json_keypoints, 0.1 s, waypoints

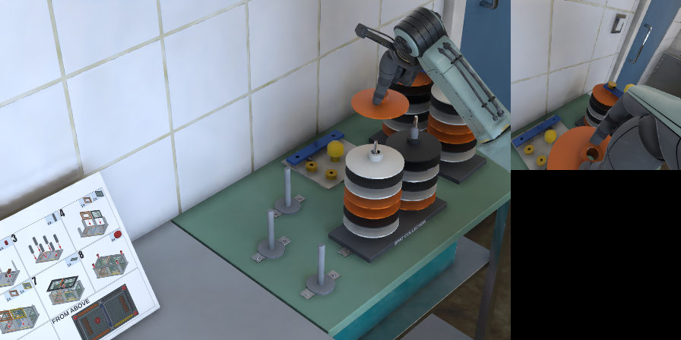R 543 116 308, 27 18 -95, 56 -83 0, 13, tips 20 32 148, 21 75 150, 8 53 76, -13 51 68. Base. Camera -613 1113 1213, 70 -41 -59, -53 -85 -3
{"arm": {"points": [511.5, 93.9, 421.7, 534.2, 129.7, 308.2, 552.7, 102.2, 308.1], "thumb": [19.7, 32.0, 148.5], "index": [21.3, 75.2, 150.2], "middle": [8.3, 53.3, 75.9], "ring": [-13.4, 50.7, 67.5]}, "base": [0.0, 0.0, 0.000]}

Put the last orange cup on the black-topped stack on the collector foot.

{"arm": {"points": [465.8, 37.7, 409.1, 492.2, 67.7, 295.5, 503.4, 51.2, 295.5], "thumb": [20.8, 45.5, 145.6], "index": [22.7, 62.6, 147.0], "middle": [8.2, 53.3, 75.8], "ring": [-13.4, 51.7, 67.5]}}
